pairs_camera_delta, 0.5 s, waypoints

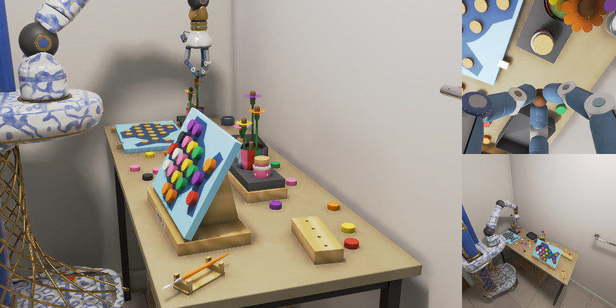R -111 -286 1924, 0 95 30, 98 -6 19, 9, tips 0 -12 146, 11 6 146, -11 6 146. Base. Camera 535, -1 -95 -30

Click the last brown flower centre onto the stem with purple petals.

position x=-11 y=-64 z=+89 rotation rx=+0.5 ry=-0.5 rz=-0.2 grip=-9 thumb thumb_x=+0 thumb_y=+10 thumb_z=-5 index index_x=-16 index_y=-9 index_z=-9 middle middle_x=+15 middle_y=-9 middle_z=-9
